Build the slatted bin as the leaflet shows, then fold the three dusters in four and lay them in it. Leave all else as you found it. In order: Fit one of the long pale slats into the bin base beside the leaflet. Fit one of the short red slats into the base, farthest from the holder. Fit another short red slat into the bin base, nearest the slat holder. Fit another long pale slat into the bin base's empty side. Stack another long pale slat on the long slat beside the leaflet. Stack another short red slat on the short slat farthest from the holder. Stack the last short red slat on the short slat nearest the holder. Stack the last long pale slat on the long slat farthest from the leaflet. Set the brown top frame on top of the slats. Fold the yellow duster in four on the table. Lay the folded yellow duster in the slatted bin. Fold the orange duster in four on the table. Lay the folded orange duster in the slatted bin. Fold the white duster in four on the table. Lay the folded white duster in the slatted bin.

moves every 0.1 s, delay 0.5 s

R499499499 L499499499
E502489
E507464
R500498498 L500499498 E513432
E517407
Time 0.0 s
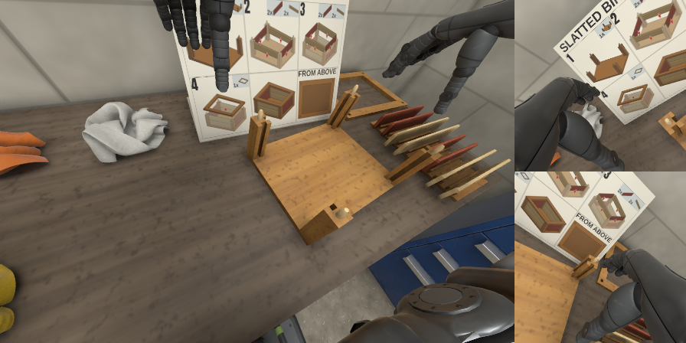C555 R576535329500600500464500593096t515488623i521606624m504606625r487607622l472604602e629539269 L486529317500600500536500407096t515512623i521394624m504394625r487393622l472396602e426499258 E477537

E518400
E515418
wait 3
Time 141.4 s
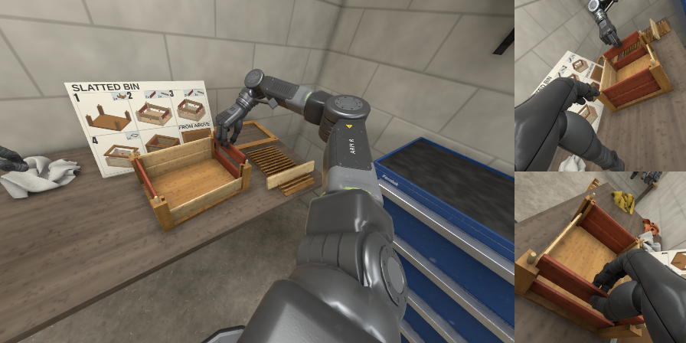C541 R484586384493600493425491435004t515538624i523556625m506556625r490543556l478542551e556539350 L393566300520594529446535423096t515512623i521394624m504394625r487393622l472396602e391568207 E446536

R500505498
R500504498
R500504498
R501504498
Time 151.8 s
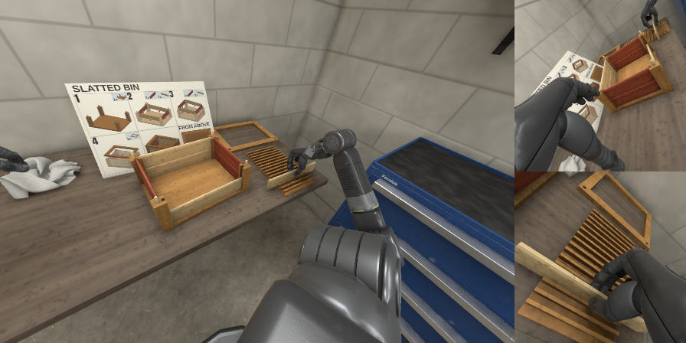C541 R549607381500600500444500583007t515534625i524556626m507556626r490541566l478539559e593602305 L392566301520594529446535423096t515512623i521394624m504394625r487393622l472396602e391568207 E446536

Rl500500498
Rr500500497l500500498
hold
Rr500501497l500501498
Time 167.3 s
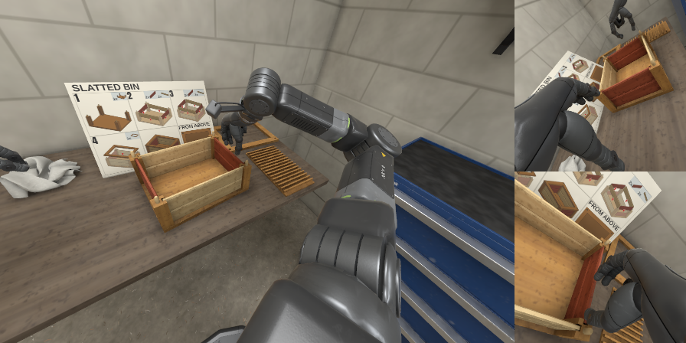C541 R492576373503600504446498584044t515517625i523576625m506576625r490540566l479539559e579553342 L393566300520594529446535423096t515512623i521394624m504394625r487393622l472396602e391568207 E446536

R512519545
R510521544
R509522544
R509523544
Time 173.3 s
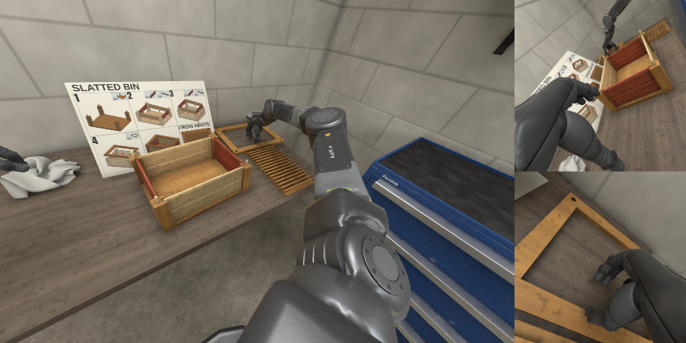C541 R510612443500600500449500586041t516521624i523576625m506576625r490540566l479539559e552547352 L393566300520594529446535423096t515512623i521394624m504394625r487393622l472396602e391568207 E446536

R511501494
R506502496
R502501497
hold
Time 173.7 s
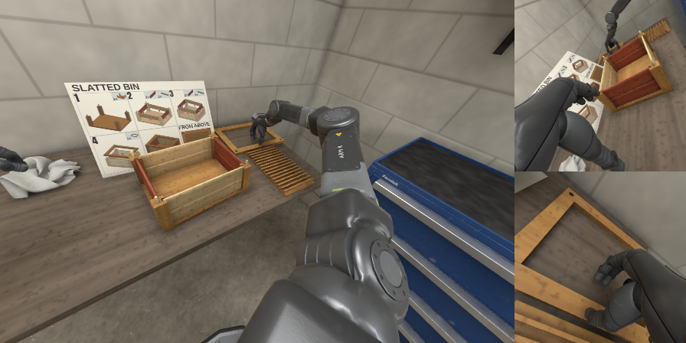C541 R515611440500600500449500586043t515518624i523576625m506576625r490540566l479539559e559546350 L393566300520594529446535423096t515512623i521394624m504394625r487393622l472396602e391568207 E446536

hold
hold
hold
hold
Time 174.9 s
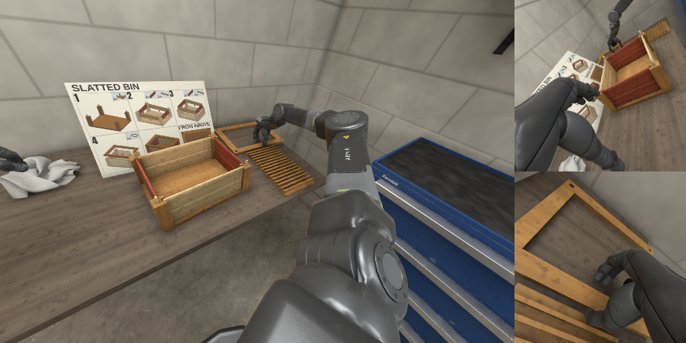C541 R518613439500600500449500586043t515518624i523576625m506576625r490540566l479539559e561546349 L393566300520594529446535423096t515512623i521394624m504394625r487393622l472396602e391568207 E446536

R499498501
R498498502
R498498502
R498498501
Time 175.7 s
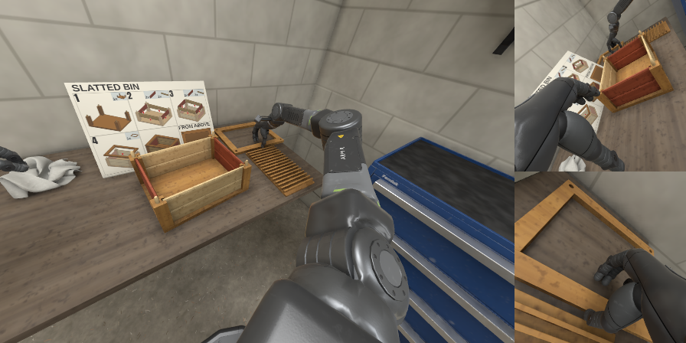C541 R516613441500600500449500586045t515516624i523576625m506576625r490540566l479539559e558547350 L393566300520594529446535423096t515512623i521394624m504394625r487393622l472396602e391568207 E446536

hold
hold
R500500499
R500501499
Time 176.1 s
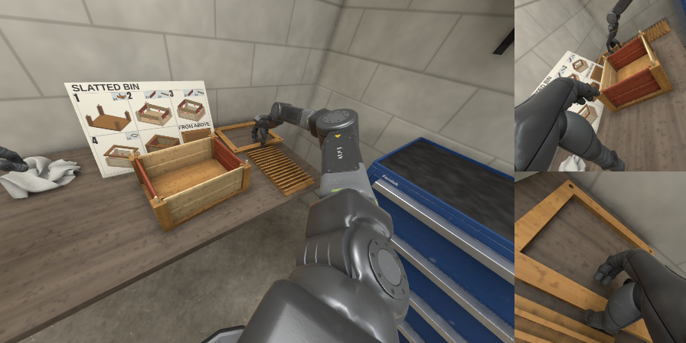C541 R516613441500600500449500586045t515516625i523576625m506576625r490540566l479539559e557547351 L393566300520594529446535423096t515512623i521394624m504394625r487393622l472396602e391568207 E446536

R500502499501500500500
R500498499500500500500t500503499
R500498499500500500500
hold
hold
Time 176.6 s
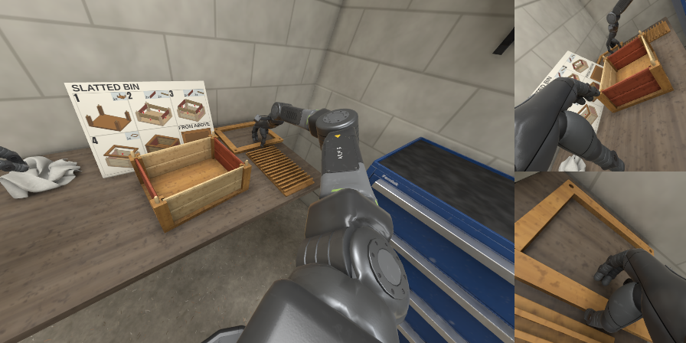C541 R516614442500600500449500586044t515517625i523576625m506576625r490540566l479539559e556547351 L393566300520594529446535423096t515512623i521394624m504394625r487393622l472396602e391568207 E446536

hold
hold
hold
R501499498t500500501
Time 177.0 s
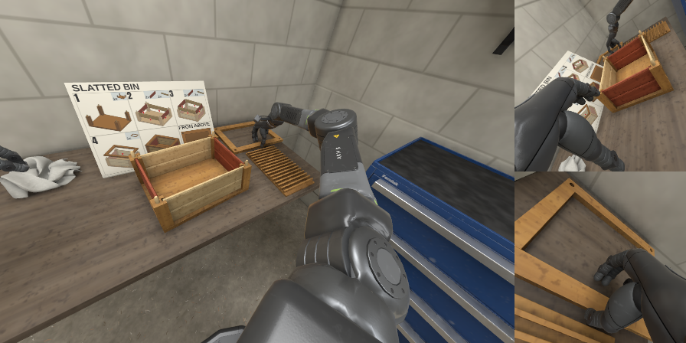C541 R516614442500600500449500586043t515518624i523576625m506576625r490540566l479539559e556547351 L393566300520594529446535423096t515512623i521394624m504394625r487393622l472396602e391568207 E446536

R501500498
R501500498
R500501499501500501500t501500500
R500501499t500499500
R501502498
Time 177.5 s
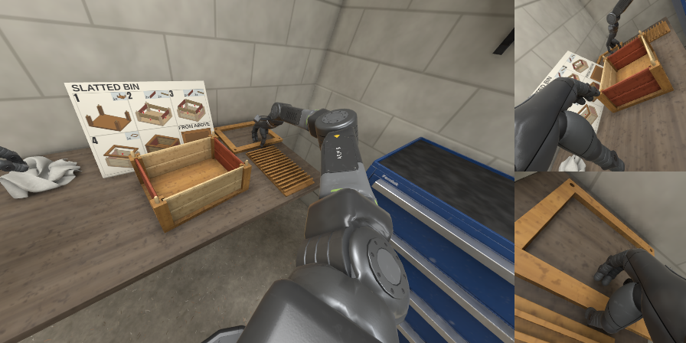C541 R516614442500600500449500586042t515519624i523576625m506576625r490540566l479539559e557547351 L393566300520594529446535423096t515512623i521394624m504394625r487393622l472396602e391568207 E446536

R500501498
R500501498
hold
hold
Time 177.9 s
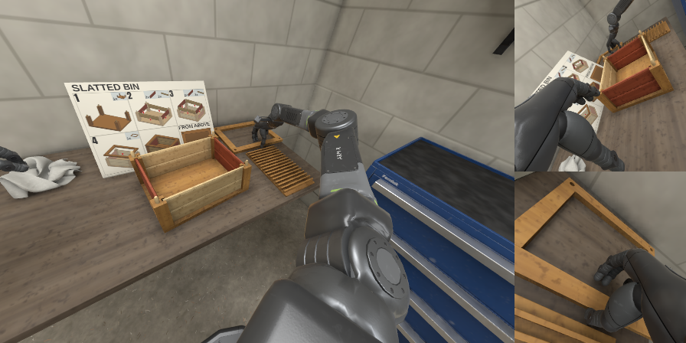C541 R516615442499600501449499586044t515517625i523576625m506576625r490540566l479539559e557548351 L393566300520594529446535423096t515512623i521394624m504394625r487393622l472396602e391568207 E446536

Rt500504500i500497500m500496500
R501498498i500498500m500498500
Rt501515497i500494499m500494498r500501498l500500499
Rt502525494i499489498m500490497r500500497l501500497
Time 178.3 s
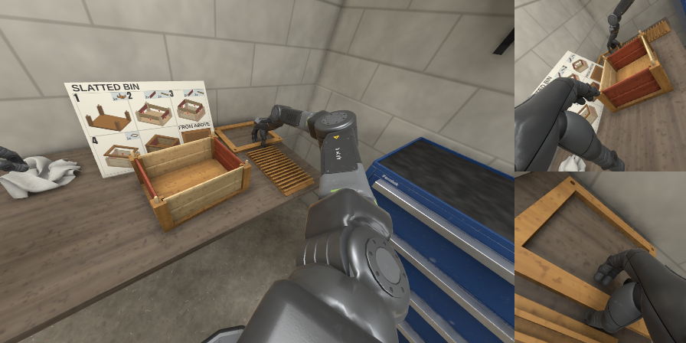C541 R516616442499600501449499586044t515517625i523576625m506576625r490540566l479539559e557548351 L393566300520594529446535423096t515512623i521394624m504394625r487393622l472396602e391568207 E446536

Rt503531490i499486496m499487495r500500497
Rt502522492i499489497m499489496r500500497l501501497
Rt502524492i499486497m499486496r500500497
R500497498r500500497l500501498
Rt503525491m500485495r500500497l500500498
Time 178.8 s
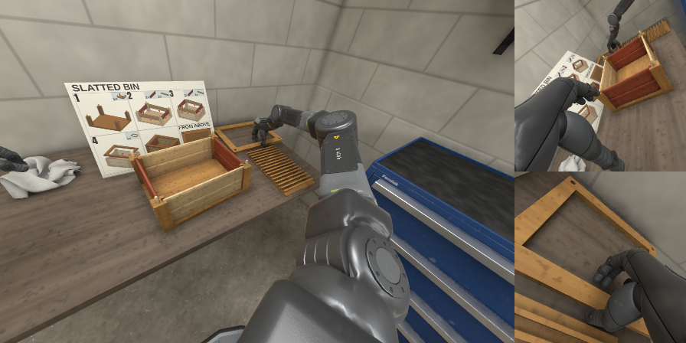C541 R516616442499600500449499586032t515524624i523571625m506571624r490540565l478539559e557548351 L393566300520594529446535423096t515512623i521394624m504394625r487393622l472396602e391568207 E446536

Rm500486495l500500498
Rr500501497l500501498
hold
hold
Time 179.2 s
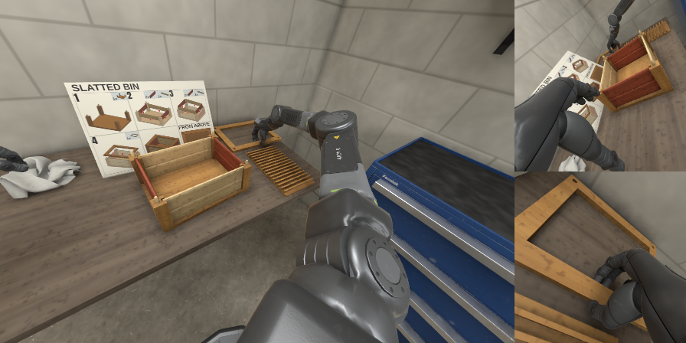C541 R516616442499600501449499586024t515529623i524568625m506569624r490540561l479540555e557548351 L393566300520594529446535423096t515512623i521394624m504394625r487393622l472396602e391568207 E446536

Rr500501499l500501499
hold
R500497498
Rr499501499l500500499
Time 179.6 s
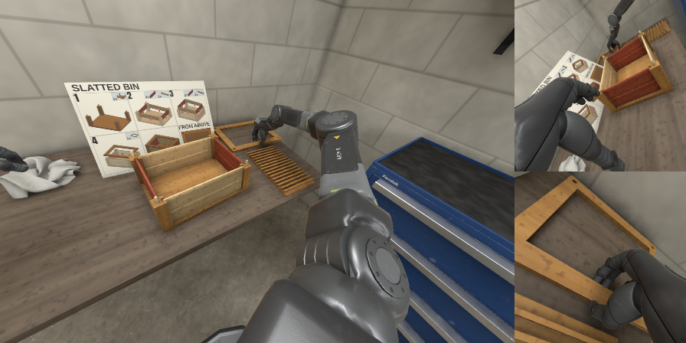C541 R516616442499600501449499586024t516529623i524568625m506569624r490541558l478541553e557548351 L393566300520594529446535423096t515512623i521394624m504394625r487393622l472396602e391568207 E446536

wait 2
R500496498
R500494497
R501492497501500500500
R501491497502500501500
R501490497
R501489497502500501500
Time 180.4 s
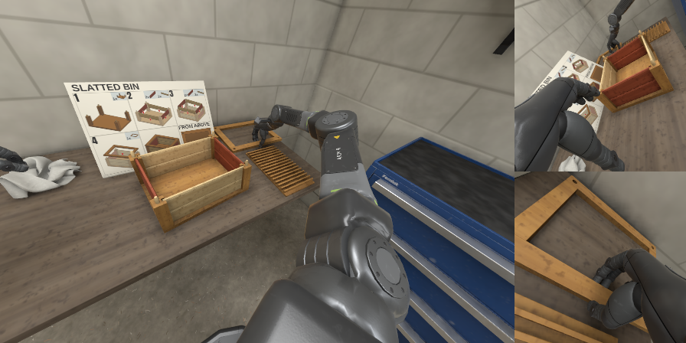C541 R516616442499600501449499586024t516529623i524568625m506569624r490542556l478542551e557548351 L393566300520594529446535423096t515512623i521394624m504394625r487393622l472396602e391568207 E446536

R500489498502500501500
R500489497502500502500
R501490497502500501500t502524491i498485495m499485494r500501500
R501489497503501501500
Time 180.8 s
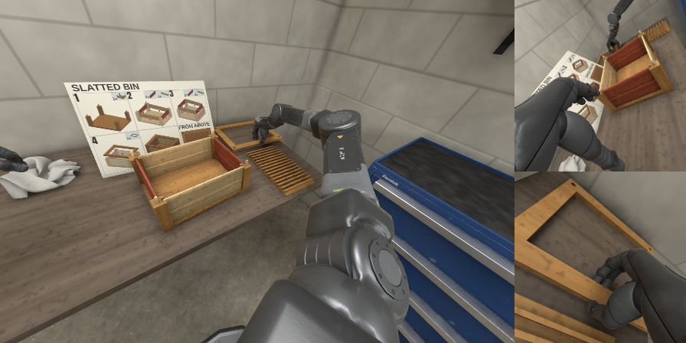C541 R516613441499600502449498586024t516529623i524568625m506569625r490542556l478542551e559547350 L393566300520594529446535423096t515512623i521394624m504394625r487393622l472396602e391568207 E446536

R501491498
R500492498502500502500
hold
hold
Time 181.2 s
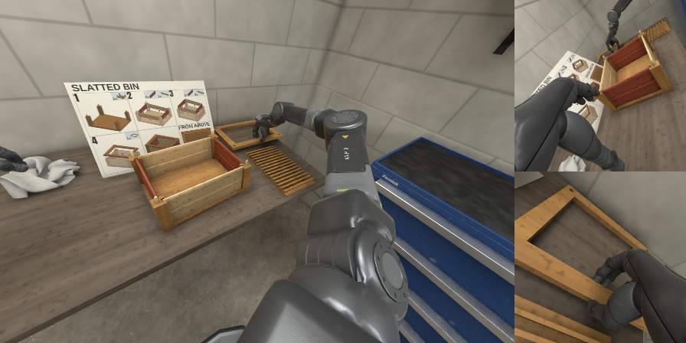C541 R516610441498600504449496586024t516530623i524569625m506570625r490543556l478542551e562546349 L393566300520594529446535423096t515512623i521394624m504394625r487393622l472396602e391568206 E446536

R500497498
hold
hold
hold
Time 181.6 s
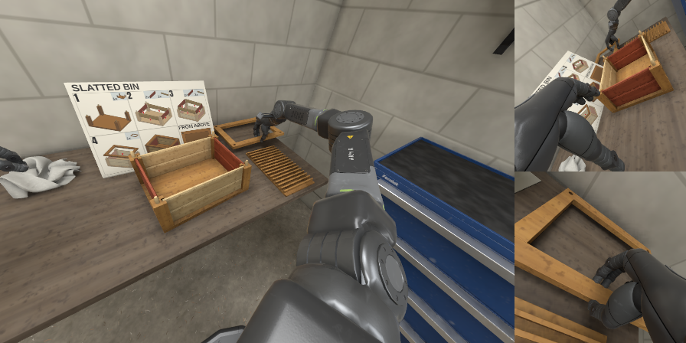C541 R517608441497600505449494586024t516530623i524569625m506569625r490543556l478542551e563546348 L393566300520594529446535423096t515512623i521394624m504394625r487393622l472396602e391568207 E446536

hold
hold
hold
hold
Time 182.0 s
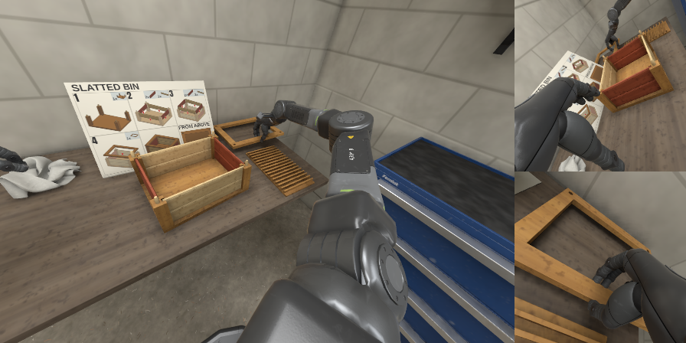C541 R517608441497600505449494586024t516530623i524569625m506569625r490543556l478542551e563546348 L393566300520594529446535423096t515512623i521394624m504394625r487393622l472396602e391568207 E446536

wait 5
Rt502523492m500484493
hold
hold
hold
hold
R503493494502500502500
R505489489502500503500
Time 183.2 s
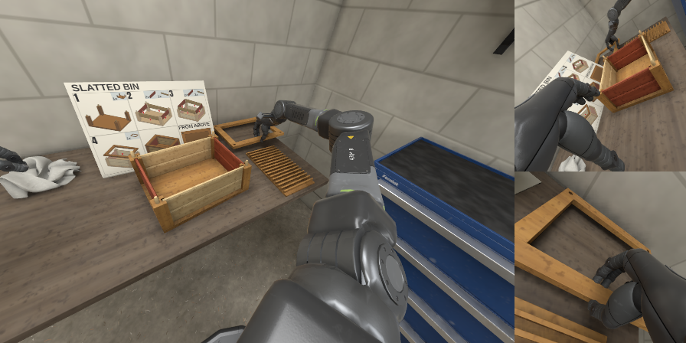C541 R517608441497600505449494586024t516530623i524569625m506569625r490543556l478542551e563546348 L393566300520594529446535423096t515512623i521394624m504394625r487393622l472396602e391568206 E446536

R509485483502500504500
R510482479502499505500
R511481476502499505500
R511481476501499504500
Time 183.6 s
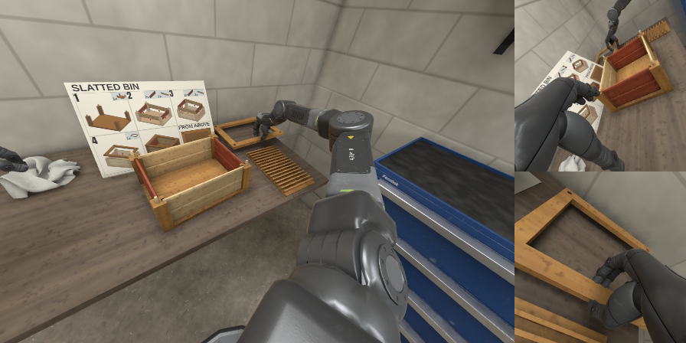C541 R517608441497600505449494586024t515530623i524568625m507569625r490543556l478542551e564546348 L393566300520594529446535423096t515512623i521394624m504394625r487393622l472396602e391568206 E446536

R511482476
R512482477
R513482476
R513482477
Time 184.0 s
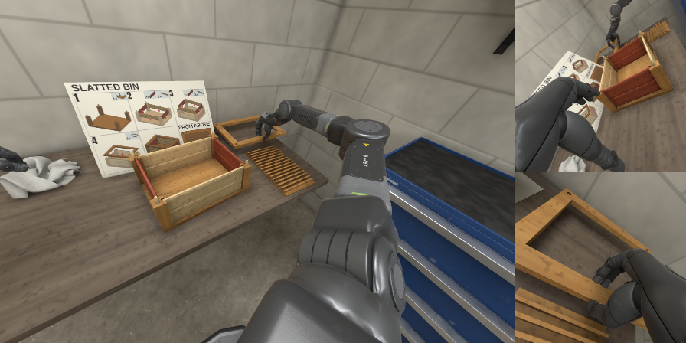C541 R519604436492599507449490586024t515530623i524568625m507569625r490543556l478542551e574550344 L393566300520594529446535423096t515512623i521394624m504394625r487393622l472396602e391568207 E446536

R513482476501499501500
R513482476
R513482476
R512482477
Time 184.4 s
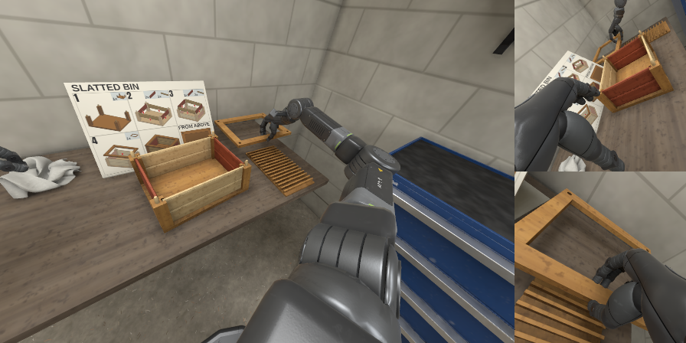C541 R524597426489599508449488585024t515530623i524568625m507569625r490543556l478542551e584567336 L393566300520594529446535423096t515512623i521394624m504394625r487393622l472396602e391568207 E446536

R512482477
R512483477500499500500
R512483476
R511483475501499500500
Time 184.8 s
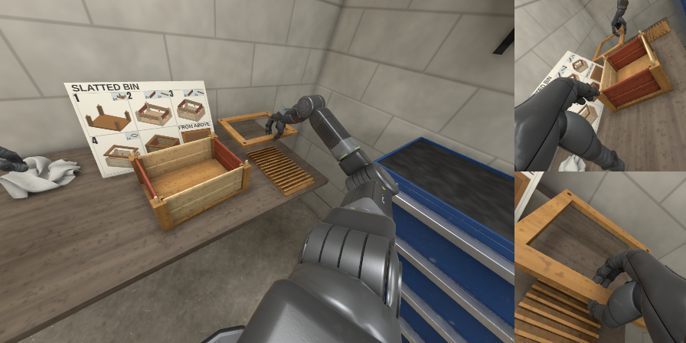C541 R529590417488599508449487585024t515530623i524568625m507569625r490543556l478542551e587576332 L393566300520594529446535423096t515512623i521394624m504394625r487393622l472396602e391568207 E446536

R508483474501499500500
R505485473
R499486473
R495488472500499501500
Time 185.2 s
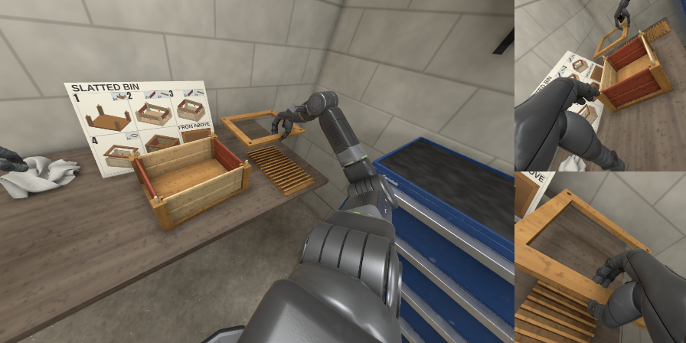C541 R534584408489599508448487585024t516530623i524568625m507569625r490543556l478542551e588581328 L393566300520594529446535423096t515512623i521394624m504394625r487393622l472396602e391568207 E446536

R490490473e503501496
R486493474
R482496475501499500500
R480497476501498500500
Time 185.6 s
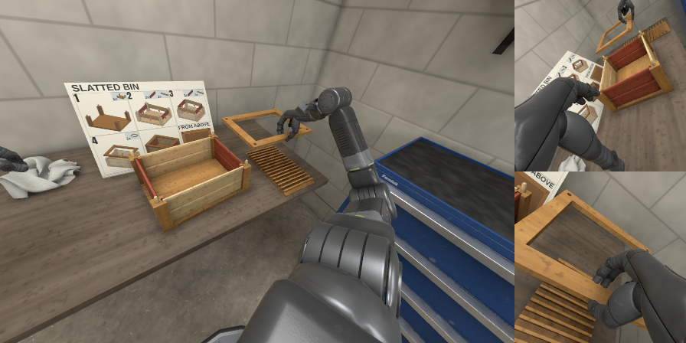C541 R537579398489599508447487584024t515530623i524568625m507569625r490543556l478542551e589584326 L393566300520594529446535423096t515512623i521394624m504394625r487393622l472396602e391568207 E446536

R480497477
R479498478500499501500
R479498478500499501500
R479498478
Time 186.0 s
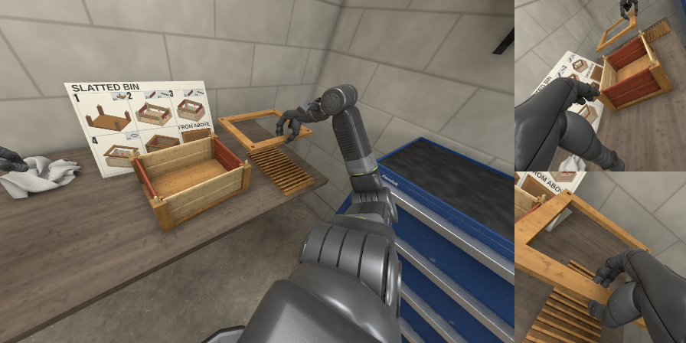C541 R532576389489599508447488584024t516530623i524568625m507569625r490543556l478542551e590585324 L393566300520594529446535423096t515512623i521394624m504394625r487393622l472396602e391568207 E446536

R479498478
R479497478501499501500
R479497478t503523492m499483492
R479498478501499501500
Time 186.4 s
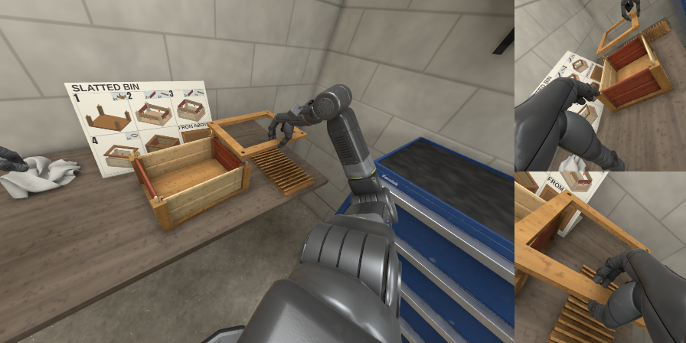C541 R524576380489599507445488583024t516530623i524568625m507569625r490543556l478542551e590585325 L393566300520594529446535423096t515512623i521394624m504394625r487393622l472396602e391568207 E446536

R479498478
R478498479500499501500
R478498479
R478498480501498501500e497481508
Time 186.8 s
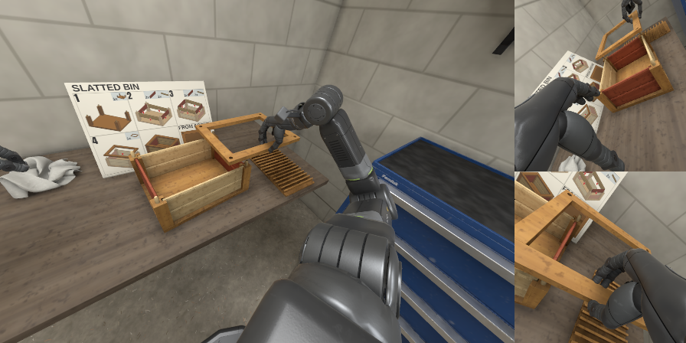C541 R516576372489599507444488582024t516530623i524568625m507569625r490543556l478542551e589583327 L393566300520594529446535423096t515512623i521394624m504394625r487393622l472396602e391568207 E446536

R477498480e497479509
R477499480e495478510
R477499481e491478512
R477499481500499501500
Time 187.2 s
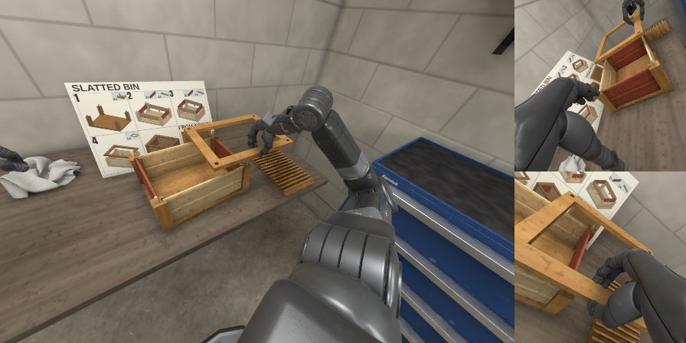C541 R507576364489599507443488582024t517529623i524568625m507569625r490543556l478542551e588578330 L393566300520594529446535423096t515512623i521394624m504394625r487393622l472396602e391568207 E446536

R476499481
R476498481
R477498481501499500500
R477498481t501523492
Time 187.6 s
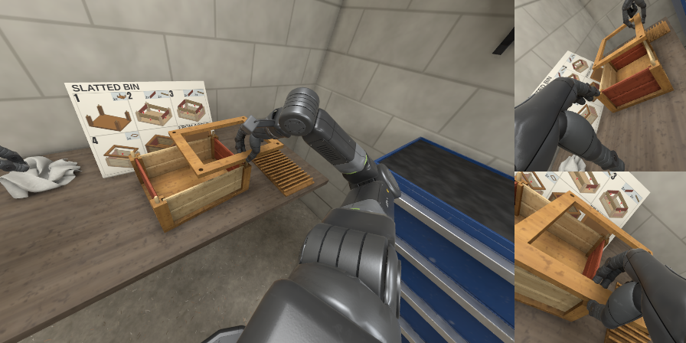C541 R498577357488599507442487581024t517529623i524568625m507569625r490543556l478542551e586569335 L393566300520594529446535423096t515512623i521394624m504394625r487393622l472396602e391568207 E446536

R476498482501499501500
R477499482
R481499485501499501500
R487498488
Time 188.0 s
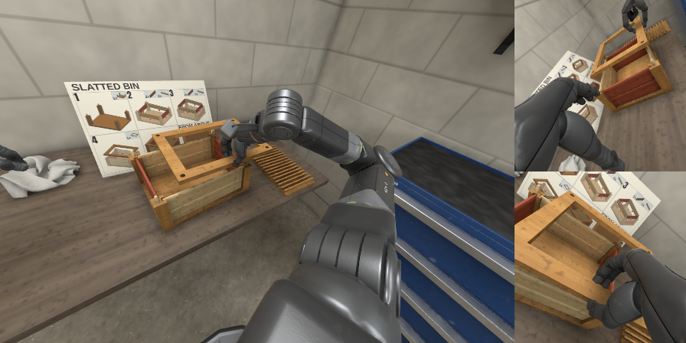C541 R488577350488599506441488580024t517529623i524568625m507569625r490543556l478542551e581558340 L393566300520594529446535423096t515512623i521394624m504394625r487393622l472396602e391567207 E446536

R493497493
hold
R500498499
hold
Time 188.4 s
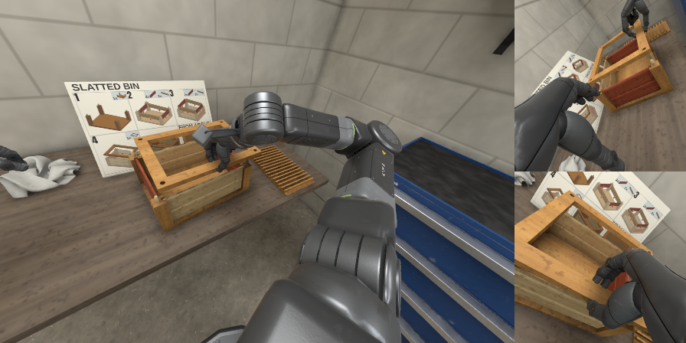C541 R479577343488599507441488579024t516529623i524568625m507569625r490543556l478542551e574545344 L393566300520594529446535423096t515512623i521394624m504394625r487393622l472396602e391567207 E446536

hold
hold
hold
R501499499
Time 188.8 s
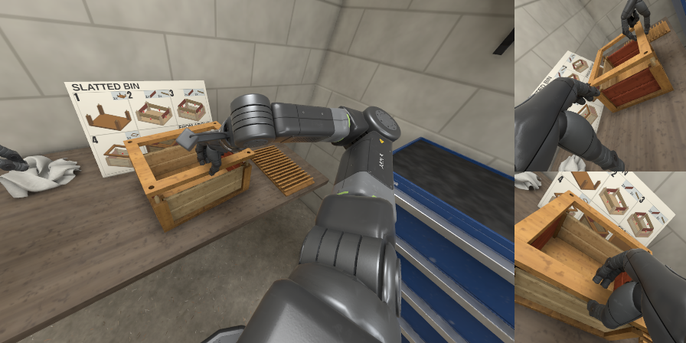C541 R476577341488599506440488579024t516529623i524568625m507569625r490543556l478542551e572542344 L393566300520594529446535423096t515512623i521394624m504394625r487393622l472396602e391567207 E446536

R501500499
R501502499500499501500
R500503499500498502500
R501504499t500523492
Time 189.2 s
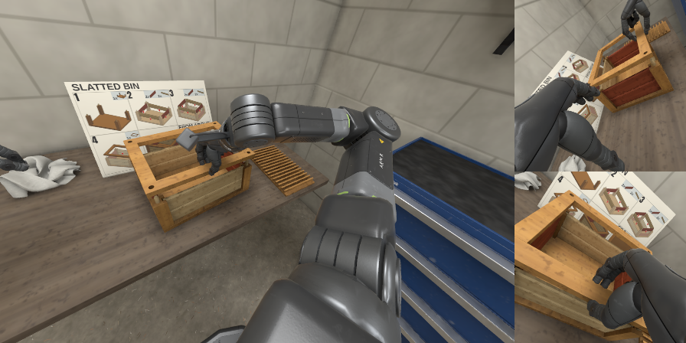C541 R476577341488599506440488579024t516529623i524568625m507569625r490543556l478542551e572542344 L393566300520594529446535423096t515512623i521394624m504394625r487393622l472396602e391567207 E446536

R501504499501499502500
R501503499501499501500
R500501499
R500500498
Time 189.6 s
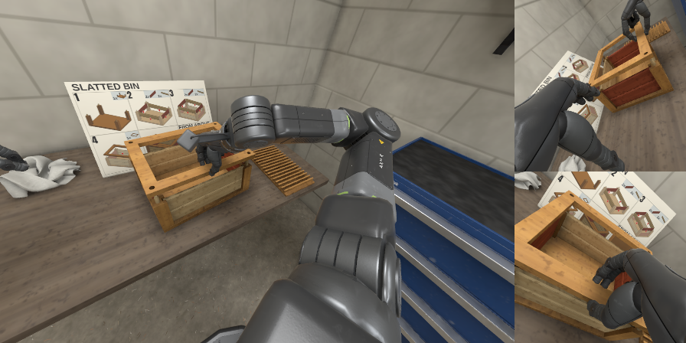C541 R477578341488599506439488579024t516529623i524568625m507569625r490543556l478542551e573544344 L393566300520594529446535423096t515512623i521394624m504394625r487393622l472396602e391567207 E446536

hold
hold
hold
hold
